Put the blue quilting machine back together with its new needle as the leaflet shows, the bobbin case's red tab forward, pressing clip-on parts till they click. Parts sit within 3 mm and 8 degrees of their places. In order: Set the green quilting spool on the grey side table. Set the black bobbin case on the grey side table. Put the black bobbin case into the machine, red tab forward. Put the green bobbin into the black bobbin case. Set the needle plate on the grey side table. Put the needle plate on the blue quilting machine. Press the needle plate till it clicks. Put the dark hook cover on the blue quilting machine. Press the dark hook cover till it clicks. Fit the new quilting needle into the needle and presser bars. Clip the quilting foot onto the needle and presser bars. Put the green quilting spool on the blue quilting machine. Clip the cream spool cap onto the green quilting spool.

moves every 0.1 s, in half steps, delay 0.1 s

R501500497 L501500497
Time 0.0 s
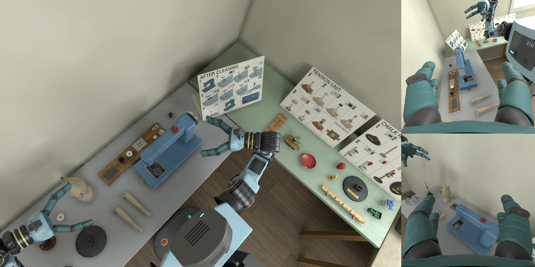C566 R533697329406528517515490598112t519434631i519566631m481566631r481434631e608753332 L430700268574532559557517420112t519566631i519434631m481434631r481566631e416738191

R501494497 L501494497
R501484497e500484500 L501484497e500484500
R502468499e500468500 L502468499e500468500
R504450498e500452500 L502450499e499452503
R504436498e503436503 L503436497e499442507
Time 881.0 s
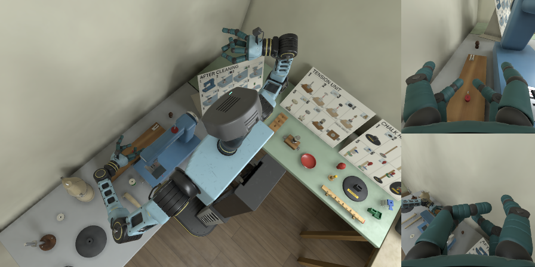C566 R546666405405528513510490599025t519524604i519566631m481514631r481486631e621722411 L449797353548529583587500450112t519566631i519434631m481484632r481516632e463747251

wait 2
L498512496
L498526494
L497540493
L497548493
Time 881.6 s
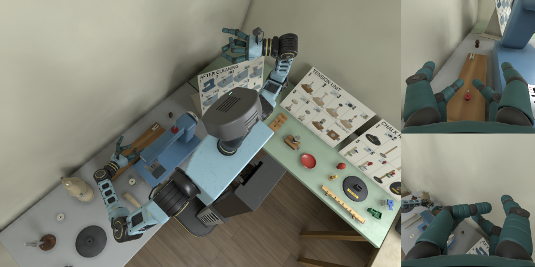C566 R546666405405528513510490599025t519524604i519566631m481514631r481486631e621722411 L448799352548529583587500450112t519566631i519434631m481484632r481516632e463747252

L498546494
L500540496
L501526497
hold
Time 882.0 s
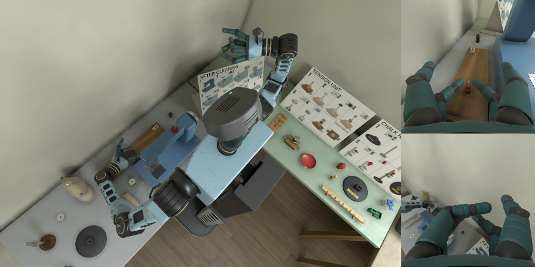C566 R546666405405528513510490599025t519524604i519566631m481514631r481486631e621722411 L448807352548529583587499450112t519566631i519434631m481484632r481516632e465750257

hold
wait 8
L501500497
L501502497
hold
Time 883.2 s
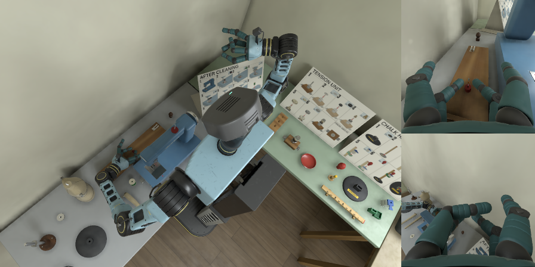C566 R546666405405528513510490599025t519524604i519566631m481514631r481486631e621722411 L448807352548529583587500450112t519566631i519434631m481484632r481516632e465751257

L502502499
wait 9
L502498499
hold
hold
hold
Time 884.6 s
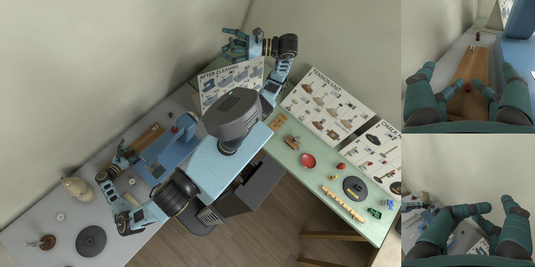C566 R546666405405528513510490599025t519524604i519566631m481514631r481486631e621722411 L448808352548529583587500450112t519566631i519434631m481484632r481516632e465751257

L501500497
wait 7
Lm500504499r500496499
hold
Lm500504499r500496499
Lm500504499r500496499
hold
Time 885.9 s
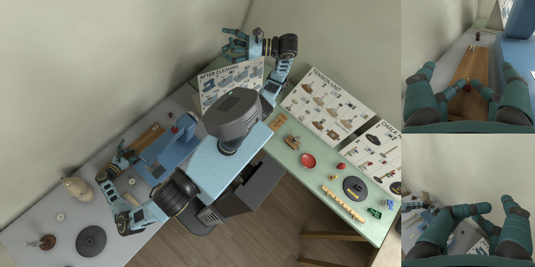C566 R546666405405528513510490599025t519524604i519566631m481514631r481486631e621722411 L448808352548529583587500450112t519566631i519434631m481489630r481511630e465751257

Lm500503499r500497499
Lm500503499r500497499
Lm500503500r500497500
Lm500503500r500497500
Lm500503500r500497500
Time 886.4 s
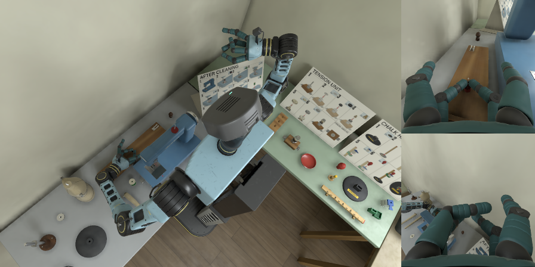C566 R546666405405528513510490599025t519524604i519566631m481514631r481486631e621722411 L448808352548529583587500450112t519566631i519434631m481492630r481508630e465751257

Lm500504499r500496499
Lm500505498r500495498
hold
hold
Lm500505498r500495498
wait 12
Lm500507497r500493497
Lm500509496r500491496
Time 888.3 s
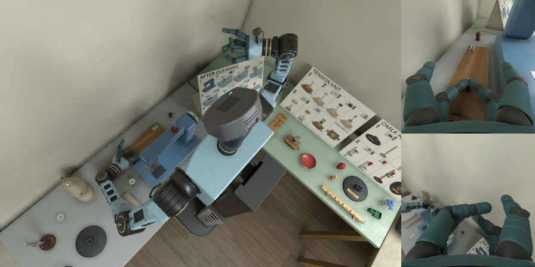C566 R546666405405528513510490599025t519524604i519566631m481514631r481486631e621722411 L448808352548529583587500450112t519566631i519434631m481493630r481507630e465751257

hold
Lm500509496r500491496
hold
hold
Lm500508496r500492496
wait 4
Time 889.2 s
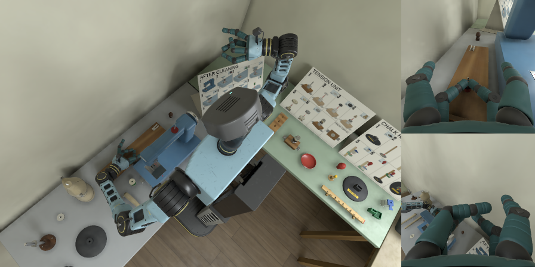C566 R546666405405528513510490599025t519524604i519566631m481514631r481486631e621722411 L448808352548529583587500450112t519566631i519434631m481493630r481506630e465751257

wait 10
L502496499
L502494499
L502492499
L501492497
L501490497
